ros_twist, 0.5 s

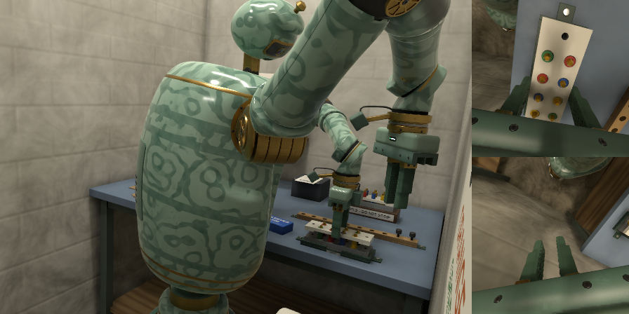R 313 -288 1030, -1 0 -100, -1 100 0, 19. L 373 4 856, 0 2 -100, 67 74 1, 56. Base. Camera -96 -852 1203, 20 96 -18, 98 -19 7

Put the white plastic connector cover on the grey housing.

right_twist: {linear: {x: 0.000, y: 0.000, z: 0.000}, angular: {x: 0.00, y: 0.00, z: 0.00}}
right_gripper: {position: 0.019}
left_twist: {linear: {x: 0.000, y: 0.000, z: -0.028}, angular: {x: 0.00, y: 0.00, z: 0.00}}
left_gripper: {position: 0.040}
cmd_vel: {linear: {x: 0.000, y: 0.000}, angular: {z: 0.000}}
